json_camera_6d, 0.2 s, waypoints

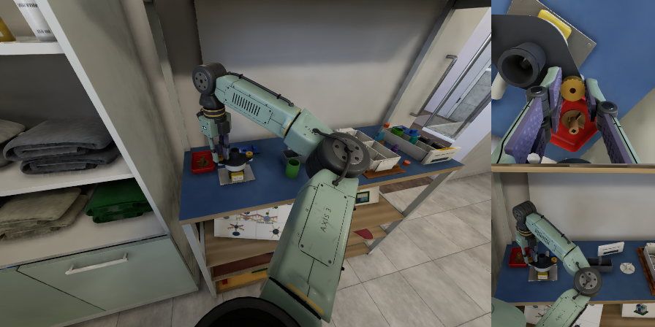R -91 -29 592, 0 78 63, -68 46 -57, 24. Camera 453, 0 -78 -63
{"arm": {"position": [-0.091, -0.029, 0.592], "rotation": [0.732, 0.426, -0.532, -0.682, 0.458, -0.571], "gripper": 0.024}}

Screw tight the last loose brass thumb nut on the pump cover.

{"arm": {"position": [-0.091, -0.029, 0.592], "rotation": [0.478, 0.549, -0.686, -0.879, 0.299, -0.373], "gripper": 0.018}}
